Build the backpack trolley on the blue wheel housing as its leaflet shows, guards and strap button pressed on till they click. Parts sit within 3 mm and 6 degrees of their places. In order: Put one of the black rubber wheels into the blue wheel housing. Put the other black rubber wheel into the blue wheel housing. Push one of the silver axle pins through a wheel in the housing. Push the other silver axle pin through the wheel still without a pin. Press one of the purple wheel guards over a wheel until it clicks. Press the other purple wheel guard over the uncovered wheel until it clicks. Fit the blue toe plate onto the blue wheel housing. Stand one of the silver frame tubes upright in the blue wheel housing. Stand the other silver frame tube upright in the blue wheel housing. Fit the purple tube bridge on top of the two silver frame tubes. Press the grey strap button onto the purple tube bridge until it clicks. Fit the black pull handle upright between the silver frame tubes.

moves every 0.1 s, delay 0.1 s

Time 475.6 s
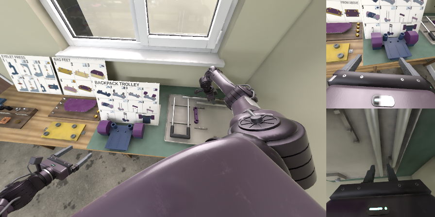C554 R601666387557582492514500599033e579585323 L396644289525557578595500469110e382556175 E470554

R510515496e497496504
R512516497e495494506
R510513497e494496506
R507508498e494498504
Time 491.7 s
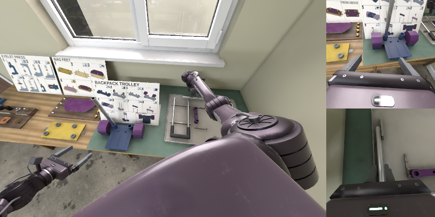C554 R573665402557582493489500401023e561598321 L396644289525557578595500469110e382556175 E470554

R501499498
R504502498
R507505497
R508507496
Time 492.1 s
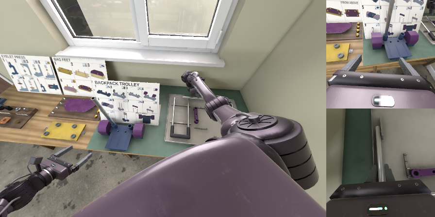C554 R574666402557582493489500401023e561598321 L396644289525557578595500469110e382556175 E470554

R508508496
R506507497
R505506498
R505505498
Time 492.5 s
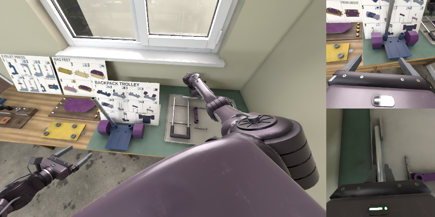C554 R577669401557582493489500401023e562598320 L396644289525557578595500469110e382556175 E470554

R504505499
R504505499
R504505498
R504505498
